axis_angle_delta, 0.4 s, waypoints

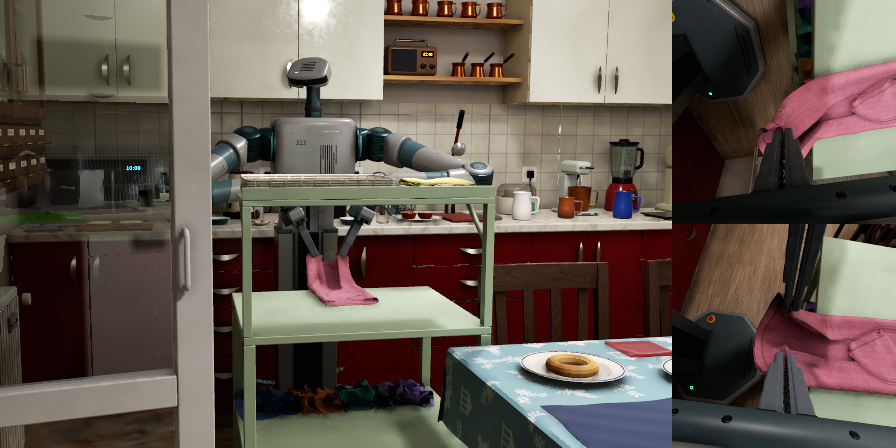R 366 -50 910, -1 45 -89, 100 0 0, 4. L 366 47 910, 0 -45 -89, 100 0 0, 3. Base. Camera 2793 -467 1301, -97 20 -12, 20 98 1

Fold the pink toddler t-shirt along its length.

right position: 4.4 0.1 2.7; rotation: 0.93 -0.32 0.19 0.6; gripper: 0.2
left position: 4.4 0.1 2.8; rotation: -0.14 0.06 -0.99 0.3; gripper: 0.1
base: 0.0 0.0 0.0
